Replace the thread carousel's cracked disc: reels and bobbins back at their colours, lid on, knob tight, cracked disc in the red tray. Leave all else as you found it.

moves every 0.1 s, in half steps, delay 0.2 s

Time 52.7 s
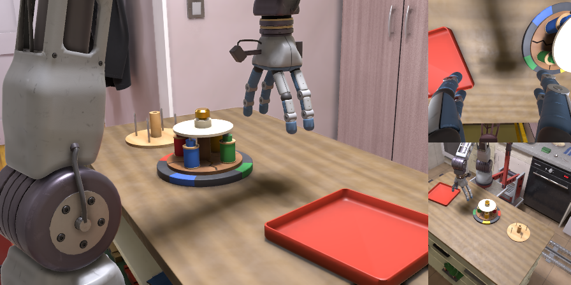C517 R528557465500600499456501590126t518426647i518574647m482574647r482426647e466460403

hold
B500505500
B500518500
B500534500
B500543500
B500541499
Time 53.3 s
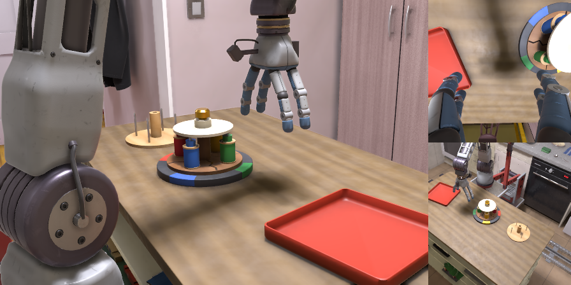C517 R526557469500600499456500590126t518426647i518574647m482574647r482426647e465460406

B500530499
B500513500
hold
hold
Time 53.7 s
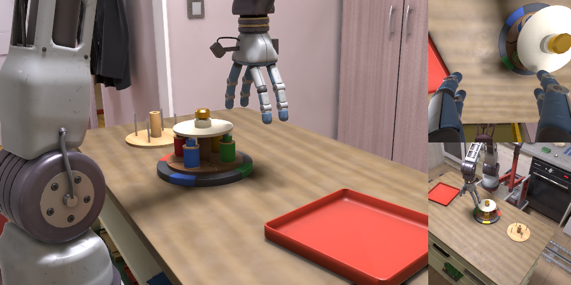C517 R519557483500600499456501590126t518426647i518574647m482574647r482426647e457460421

hold
hold
hold
R497490501t500502500i500499500m500499500r500501500
R492480505500502500500t500505500i500495500m500495500r500505500
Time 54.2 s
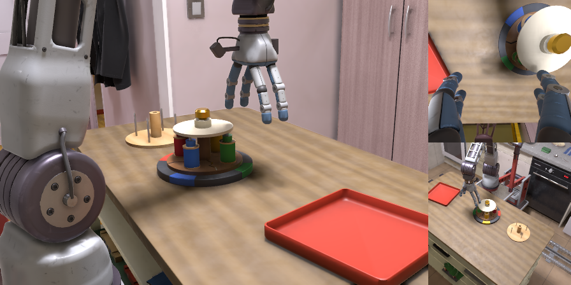C517 R520557482500600499456501590126t518426647i518574647m482574647r482426647e457460421

R472476516500516500500t500508500i500492500m500492500r500508500
R449480530500530500500t500510500i500490500m500490500r500510500
R428488543500538500500t500510500i500490500m500490500r500510500
R416496550502538501500t500507500i500490500m500490500r500510500
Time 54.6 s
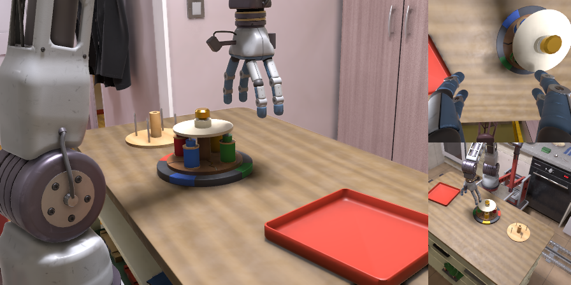C517 R517554484500600499461501592121t518432647i518568647m482568647r482432647e455459420

R420500548502538501500t500505500i500490500m500490500r500510500
R432500539502538501500t500505500i500489500m500489500r500511500
R453500528502538501500t500506500i500489500m500489500r500511500
R469500516502540501500t500507500i500489500m500489500r500511500
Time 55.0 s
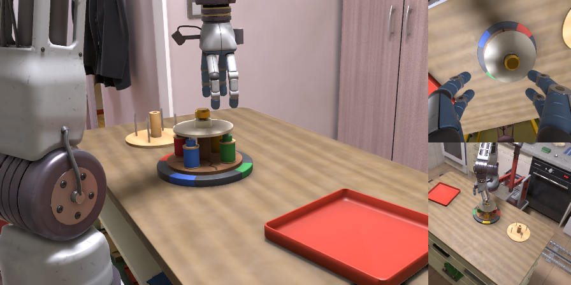C517 R500552494500600500488501599097t518442647i518556647m482556647r482444647e451459420

R486502508501548503500t500508500i500489500m500489500r500511500
R496500502499558502500t500508500i500489500m500489500r500511500
R502500501500580500500t500508500i500489500m500489500r500511500
R500500500502600501500t500509500i500489500m500489500r500511500
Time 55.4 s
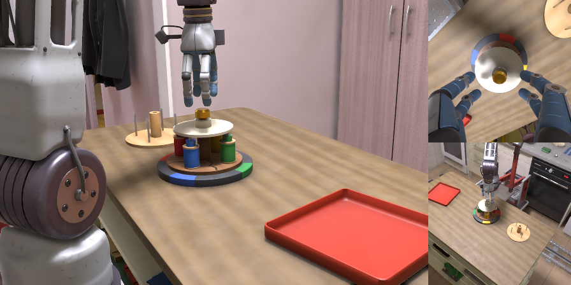C517 R493552498500600500520500598075t518451647i518542647m482542647r482458647e449459420

R501500498502608501500t500509500i500488500m500488500r500512500
R501500498499610502500t500509500i500494500m500494500r500506500
R500500500499610502500t500510499i500494499m500494499r500506499
R500500500500612500500t500510500i500496500m500496500r500504500
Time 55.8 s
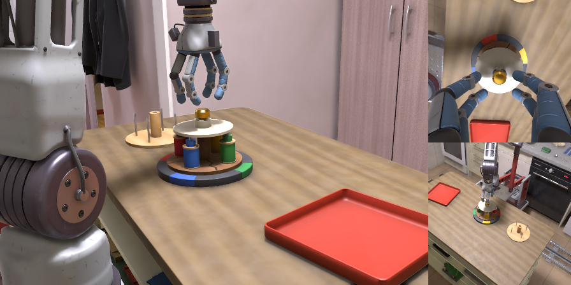C517 R493552498500600500578500563051t518462647i518529647m482529647r482471647e449459420

R500500500500612500500t500504500i500499500m500499500r500501500
R500500500500610500500t500509497i500485495m500485495r500515495
R500500500500610500500t500502500i500498500m500498500r500502500
R500500500502612501500t500503501
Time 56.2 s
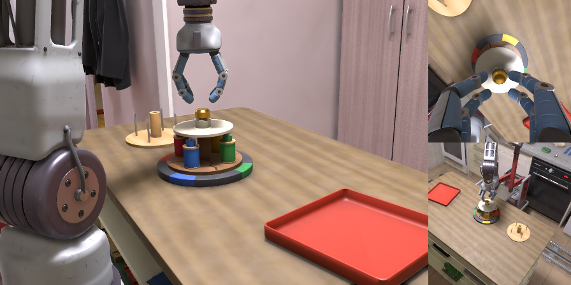C517 R493552498500600500599500484034t518473647i518523647m482523647r482477647e449459420

R500500500502612501500t500509498i500489497m500489497r500511497
R500500500499610502500t500502500i500503500m500503500r500497500
R500500500499610502500i500505501m500505501r500495501
R500500500500608500500
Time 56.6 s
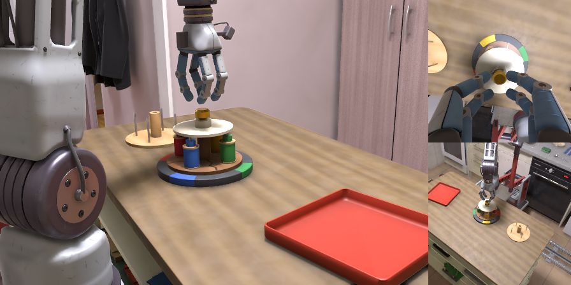C517 R493552498500600500555500416022t518479646i518517646m482517646r482483646e449459420

R500500500500590500500
R500500500500566500500
R500500500500536500500
R500500500500512500500
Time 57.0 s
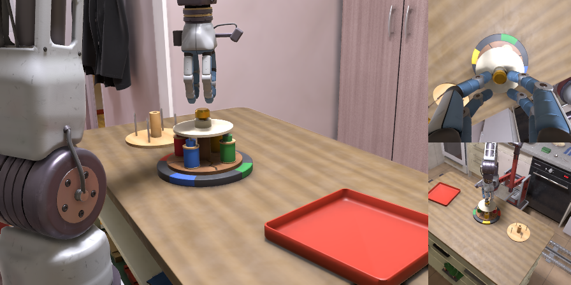C517 R493552498500600500482500402027t518479646i518521647m482521647r482479647e449459420

R500500500
hold
R500502500
R499508502
R497516501
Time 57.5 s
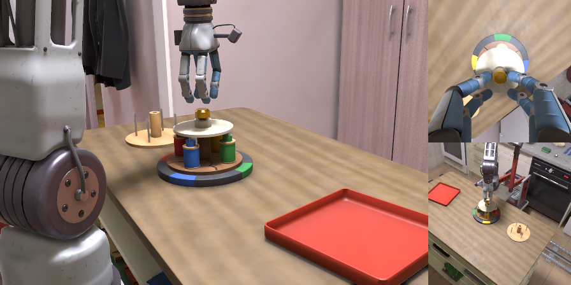C517 R493552498500600500466500406027t518479646i518522647m482522647r482478647e449459420

R498528499500502500500
R500536500
R502532501
R500520500t500501500i500498500m500498500r500502500
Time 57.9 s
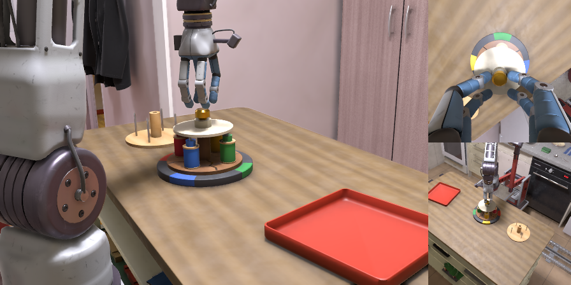C517 R493556498500600500465500406027t518479646i518522647m482522647r482478647e450459421

R500510500t500505500i500495500m500495500r500505500
Rt500508500i500491500m500491500r500508500
Rt500510500i500495500m500495500r500505500
Rt500504500i500495500m500495500r500505500
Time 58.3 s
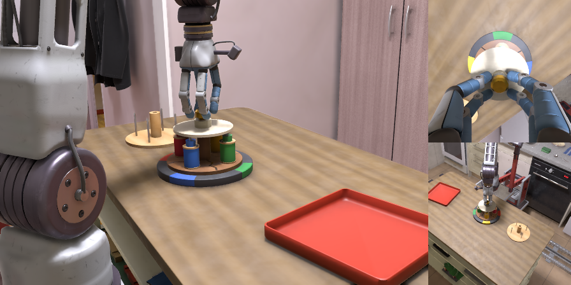C517 R493561498500600500465500406024t518480646i518520647m482520647r482480647e451459423

Rt500499500i500495500m500495500r500505500
Rt500513494i500481492m500480492r500519492
Rt500526486i500466479m500465479r500533480
Rt500524488i500469481m500470481r500529482
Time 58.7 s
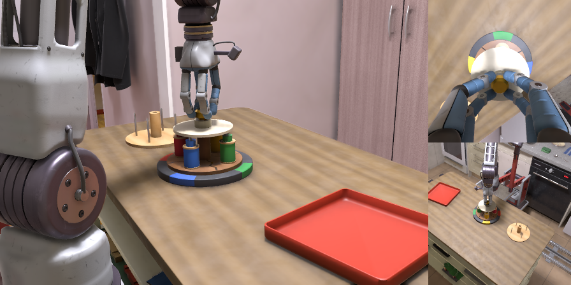C517 R493561498500600500465500406012t519486647i518514647m482514647r482487647e451459423

Rt499517491i500474485m500476486r500524486
Rr500524486
R501494503500482500500t498513493r500524487
R501494503500454500500t498512494i500477488m500478488r500522488
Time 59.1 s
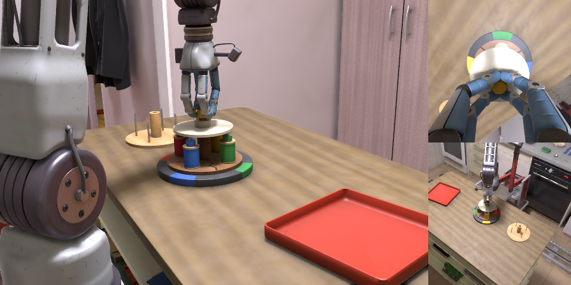C517 R493561498500600500465500406000t521496643i518508644m482506644r482493644e451459423

R501494503501426498500t498510495i500479489m500480489r500520489
R501494503501404498500t498509496i500481491m500482491r500518491
R499494502501392498500t498507497i500483493m500485493r500516493
R499496502501388498500t498506497i500486493m500487494r500513494
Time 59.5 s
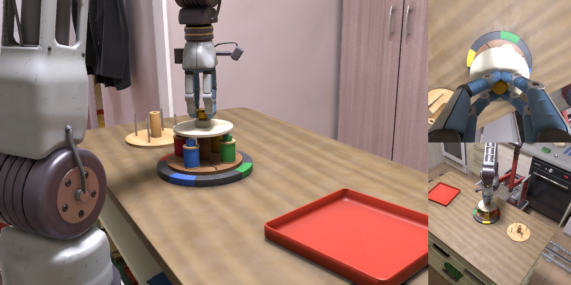C517 R493561498500600500496500400000t521496644i518508645m482507644r482492644e451459423

R499496502501388498500t498504498i500488495m500489496r500511496
R499496502500388500500t498502499i500491496m500493497r500508497
R499496502500386500500t498500500i500493498m500495498r500505498
R499498502501386498500t498499500i500495498m500496499r500504499
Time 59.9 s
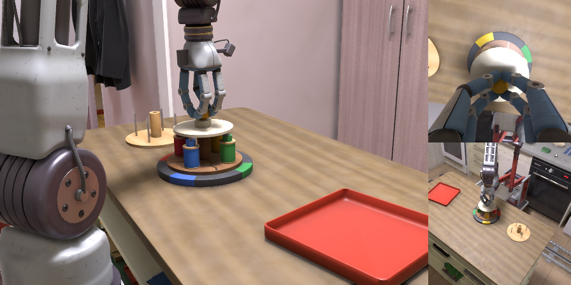C517 R493561498500600500570500428000t521495644i518509645m482507645r482492645e451459423

R499498502501388498500t498499500i500496499m500497499r500502499
R499498502500388500500t498499501i500497499m500498500r500502500
R499498502500388500500t498499501m500499500r500501500
R497498501500388500500t498499501i500498500
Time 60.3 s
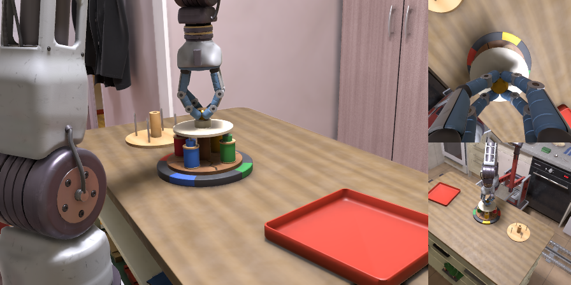C517 R493561498500600500600500503000t520493645i518510646m482508646r482491646e451459423

R497498501500386500500t498499500
R499498502500386500500m500499500
R499498502500388500500t499501500r500501500
R498498499500388500500i500498499
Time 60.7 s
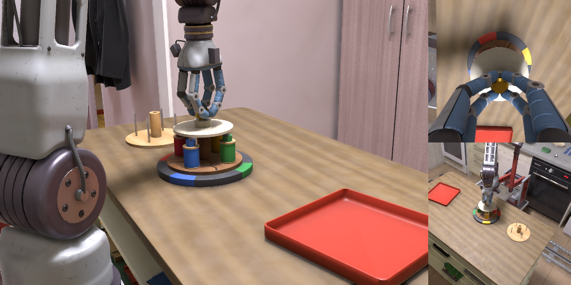C517 R493561498500600500564500576003t520491646i518510647m482509646r482491646e451459423

R498500499500388500500r500501500
R498500499500388500500
R500500500500386500500
R500500500501388498500
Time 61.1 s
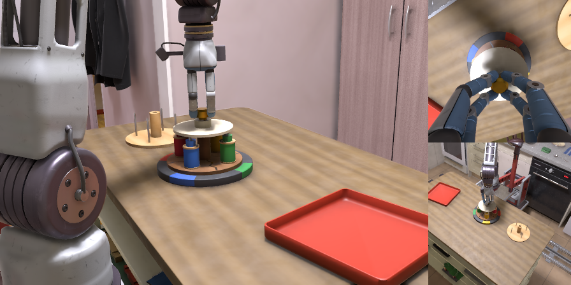C517 R493561498500600500487500599003t520491647i518510647m482509647r482490646e451459423

R500498500501388498500
R500498500498388499500
R500500500498388499500m500500499
R500500500501390498500
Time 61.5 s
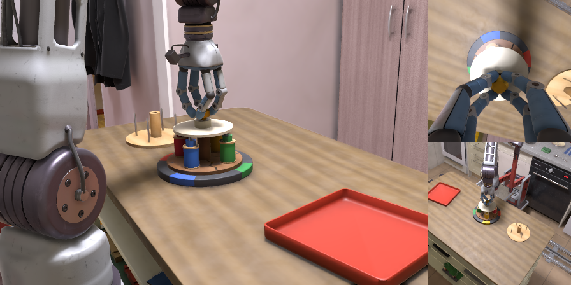C517 R493561498500600501417500556003t520491647i518510647m482509647r482490647e450459423

R500498500501390498500
R500498500500388500500
R500500500500396500500
R500498500501412498500
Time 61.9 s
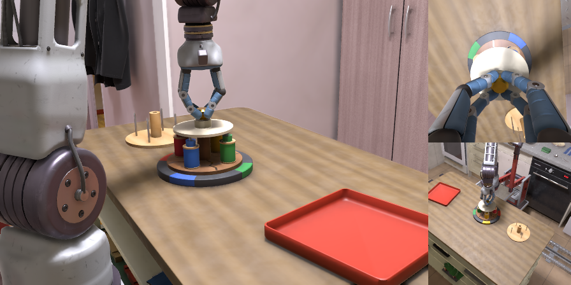C517 R493561498500600500403500477003t520492647i518511647m482509646r482490647e450459423

R500498500501440498500t499500500i500499500
R500500500500474500500t500499500i500499500r500499500
Ri500501500m500501500
Rt500499500
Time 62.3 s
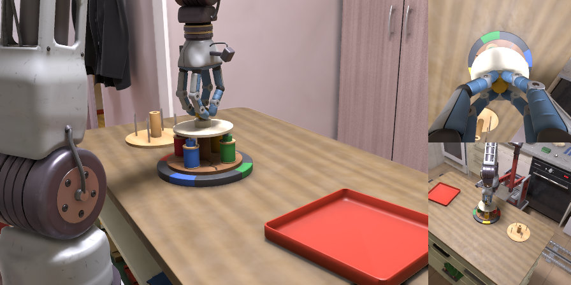C517 R493561498500600500436500423003t520492647i518511647m482509646r482490647e450459423

R500498500500500500500t500499500i500502500m500502500r500499500
Rt500498500i500502500m500502500r500498500
Rt499494500i500506500m500506500r500494500
R500500500t498489499i500510499m500511500r500490499
Rt498487499i500512499m500514500r500489499
Rt499493500i500506500m500509500r500495500
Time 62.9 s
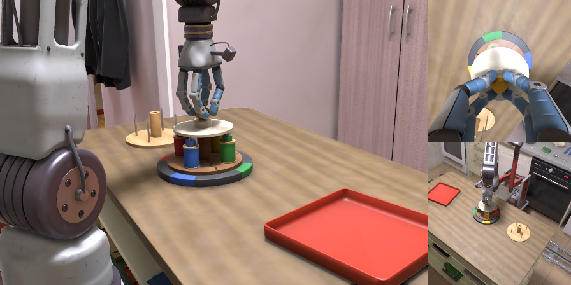C517 R493560498500600500438500422010t520488647i518514647m482512646r482487647e451459423

Rt500499500i500500501m500502500
Rt500502500m500497500
Rt500502500i500498500r500501500
R500500500500514500500
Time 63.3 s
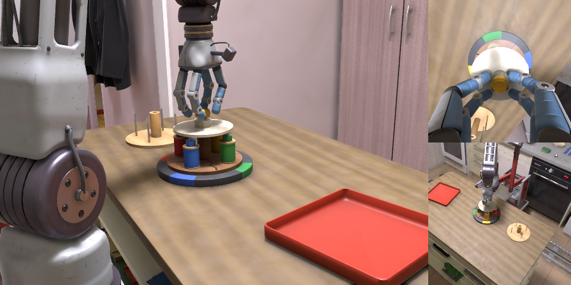C517 R493560498500600500438500422030t518477646i518523647m482524646r482478646e451459423

R500500500500542500500
R500500500500570500500
R500500500500594500500
R500500500499606502500
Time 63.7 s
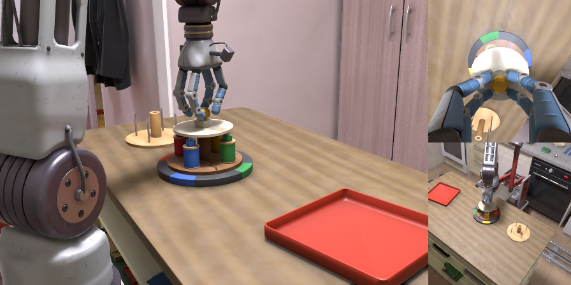C517 R493560498500600500427500431026t518479646i518521647m482521646r482479646e451459423

R500500500499610502500
R500500500500612500500
R500500500502612501500
R500500500502610501500
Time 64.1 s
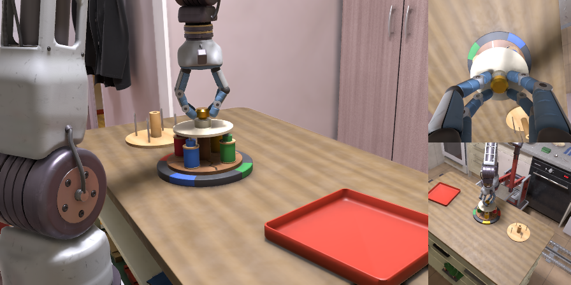C517 R493561498500600500400500500026t518479646i518521647m482521646r482479646e451459423

R500500500499610502500
R500500500499612502500
R500500500500612500500
R500500500500610500500
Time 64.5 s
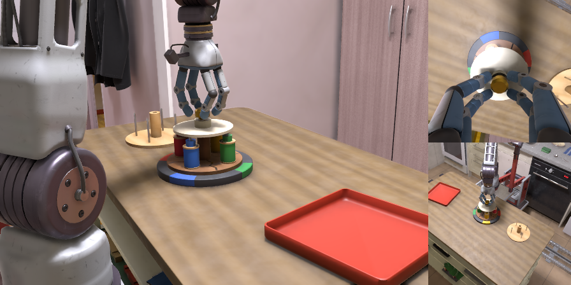C517 R493560498500600500432500574026t518479646i518521647m482521646r482479646e451459423

R500500500502610501500
R500500500502612501500
R500500500499612502500
R500500500499610502500
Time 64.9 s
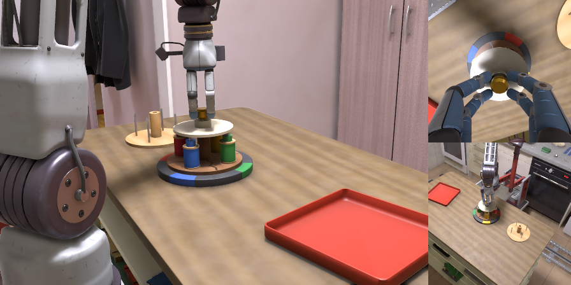C517 R493561498500600500509500600026t518479646i518521647m482521646r482479646e451459423

R500500500500610500500
R500500500502612501500
R500500500502612501500
R500498500500612500500
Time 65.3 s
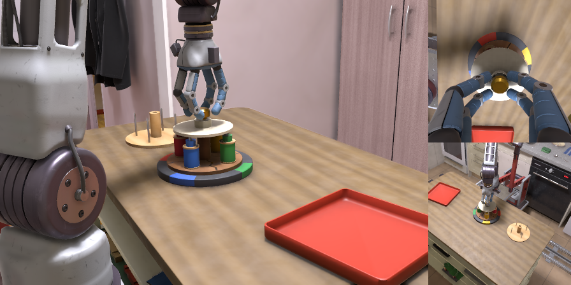C517 R493560498500600500580500560026t518479646i518521647m482521646r482479646e451459423

R500500500499610502500
R500502500499610502500
R500500500500612500500
R500500500500612500500
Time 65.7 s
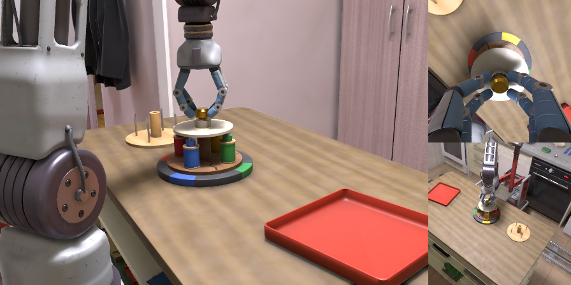C517 R493560498500600500598500481026t518479646i518521647m482521646r482479646e451459423

R500500500500610500500
R500500500500610500500
R500500500502612501500
R500500500502604501500t500503500i500497500m500498500r500503500
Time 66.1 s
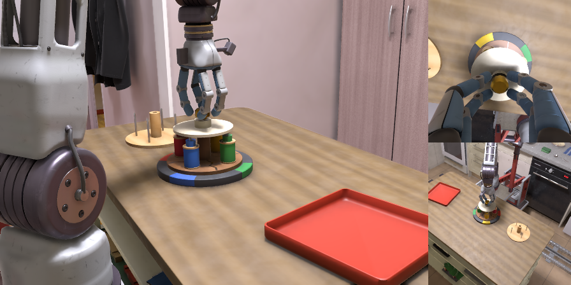C517 R493561498500600500552500414026t518479646i518521647m482521646r482479646e451459423

R500500500499588502500t500506500i500495500m500495500r500506500
R500500500499564502500t500506500i500495500m500491500r500506500
R500500500500530500500t500504500i500495500m500496500r500505500
Rt500504500i500495500m500496500r500505500
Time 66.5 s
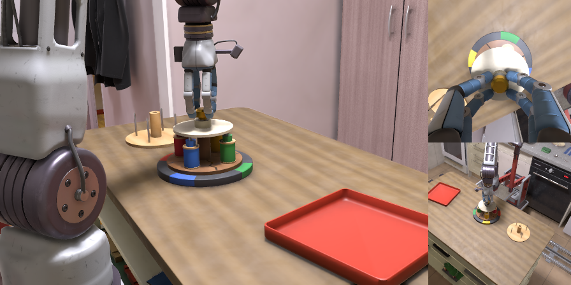C517 R493560498500600500479500402021t518482646i518519647m482519646r482482646e451459423

R500500500500500500500t500501500i500499500m500499500r500501500
Rt500512495i500483492m500483493r500517492
Rt500519490i500473485m500473485r500527485
Rt500514493i500479489m500479489r500521489
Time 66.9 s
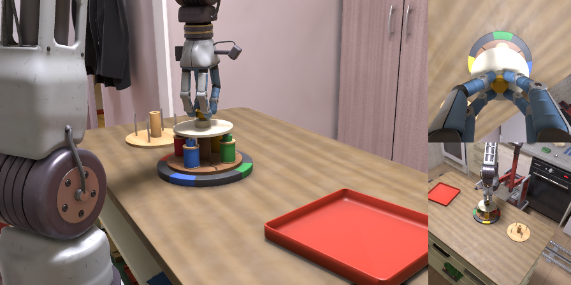C517 R493560498500600500465500406011t518487646i518514647m482513646r482487646e451459423

R500498500500486500500t500516492i500477488m500476488r500523488
R500498500500458500500t499517491i500475486m500475486r500525486
R500498500501430498500i500474486m500475486
R500496500501406498500i500474485r500526485
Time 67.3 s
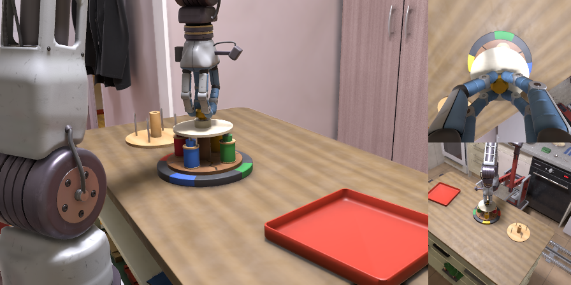C517 R493561498500600500473500404004t519490645i518511645m482509645r482490645e451459423

R502496501498394499500t499517491m500475486
R501496503498390499500t499518490i500472484m500473484r500528484
R499496502501388498500t499521488i500469481m500470481r500531481
R499496502503388499500t499522487i500467479m500468479r500533479
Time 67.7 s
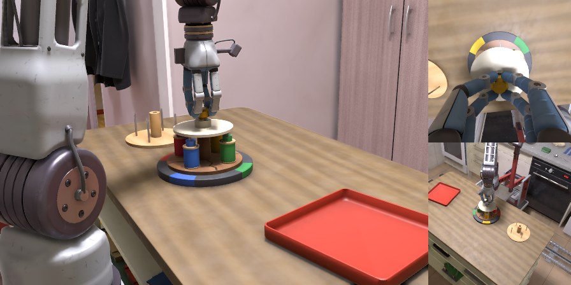C517 R493561498500600499543499410004t519491645i518511645m482509645r482490645e451459423

R500496500501388498500
R502496501501388498500t499521488m500468480r500532480
R499496502500390500500
R499496502500390500500
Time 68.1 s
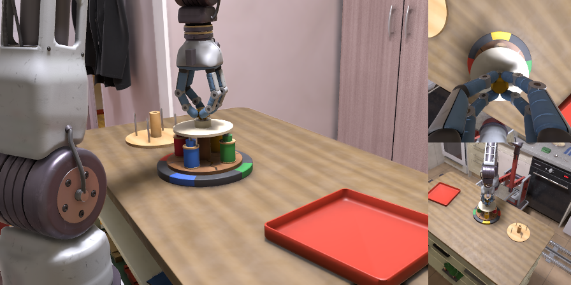C517 R493561498500600500596500471003t520491644i518511645m482509645r482490645e451459423

R499496502501388498500t498519489i501468480m501470481r501531481
R499496502503388499500i501469481
R499496502502388501500t498518490r501530482
R499496502500390500500
